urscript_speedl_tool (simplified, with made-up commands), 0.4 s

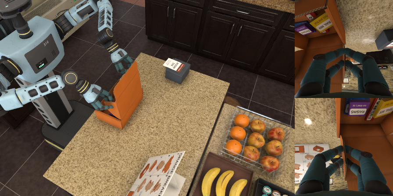R -188 838 584, 66 73 -17, 35 -11 93, 0, tips 19 -7 129, 19 5 131, -19 6 131, -19 -6 129. L -105 847 809, 53 73 -44, 67 -3 74, 0, tips 18 6 128, 19 -4 127, -19 -4 130, -19 9 131. Base. Camera 1883, -1 80 60, 100 1 0

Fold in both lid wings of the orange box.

right: speedl(in_tool([0.030, 0.011, -0.005, -0.22, -0.35, 0.15]), a=5)
right: rq_move(254)
right: set_thumb([-0.002, -0.003, 0.001])
right: set_index([0.000, 0.000, 0.000])
right: set_middle([0.000, 0.000, 0.000])
right: set_ring([0.000, 0.000, 0.003])
left: speedl(in_tool([0.032, -0.062, 0.012, 0.22, -0.39, -0.48]), a=5)
left: rq_move(255)
left: set_thumb([0.000, 0.031, 0.021])
left: set_index([0.000, -0.043, 0.033])
left: set_middle([0.000, -0.038, 0.035])
left: set_ring([0.000, 0.040, 0.035])
set_base([0.000, 0.000, 0.000])
